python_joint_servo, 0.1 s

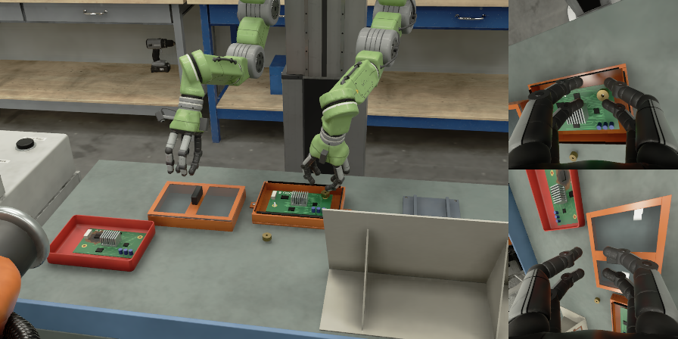R joints 11 -25 58 81 32 -103 -152, 535 -288 137, 46 -10 -88, -88 10 -47, 29, tips 19 -23 147, 18 22 146, -18 22 146, -18 -22 146. L joints -14 -16 81 25 59 -128 -45, 431 54 71, -26 -17 -95, 24 94 -23, 29, tips 19 22 147, 18 -23 147, -18 -22 146, -18 22 146. Torso joints 812. Base. Camera 1821 212 917, -84 -20 -50, -21 98 -5
right.servo_j([0.192, -0.435, 1.005, 1.405, 0.550, -1.796, -2.652])
right.gripper.move(0.029)
right.move_thumb(0.019, -0.023, 0.147)
right.move_index(0.018, 0.022, 0.146)
right.move_middle(-0.018, 0.022, 0.146)
right.move_ring(-0.018, -0.022, 0.146)
left.servo_j([-0.236, -0.276, 1.410, 0.433, 1.032, -2.232, -0.785])
left.gripper.move(0.029)
left.move_thumb(0.019, 0.022, 0.147)
left.move_index(0.018, -0.023, 0.147)
left.move_middle(-0.018, -0.022, 0.146)
left.move_ring(-0.018, 0.022, 0.146)
torso.move(0.812)
base.move(0.000, 0.000, 0.000)

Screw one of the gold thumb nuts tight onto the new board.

right.servo_j([0.192, -0.435, 1.004, 1.405, 0.550, -1.794, -2.653])
right.move_thumb(0.019, -0.022, 0.147)
right.move_middle(-0.018, 0.022, 0.147)
right.move_ring(-0.018, -0.023, 0.147)
left.servo_j([-0.247, -0.262, 1.471, 0.318, 0.981, -2.187, -0.306])
left.move_thumb(0.019, 0.023, 0.147)
left.move_index(0.018, -0.022, 0.146)
left.move_ring(-0.018, 0.021, 0.146)
